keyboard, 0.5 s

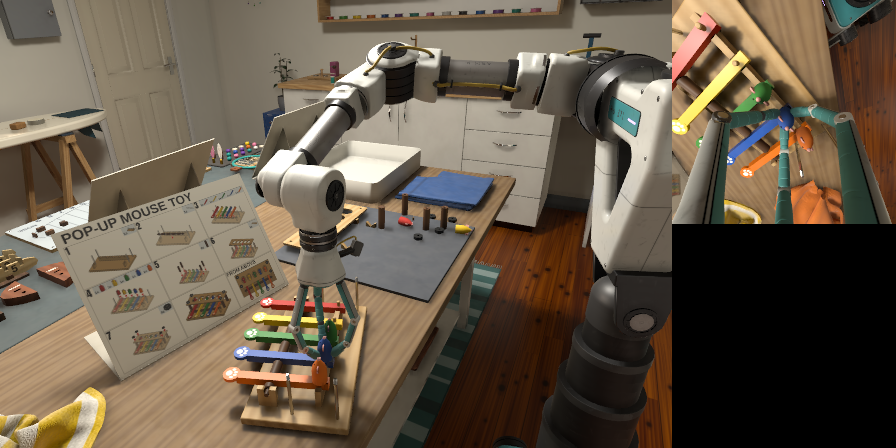R -43 534 601, -1 100 -6, 18 -5 -98, 18, tips 0 -13 197, 14 9 199, -15 9 198. Base. Camera 612, -2 44 90, 100 4 0

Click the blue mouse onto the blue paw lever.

> f13 z36 thumb 0 2 -1 index 2 0 2 middle 0 0 1
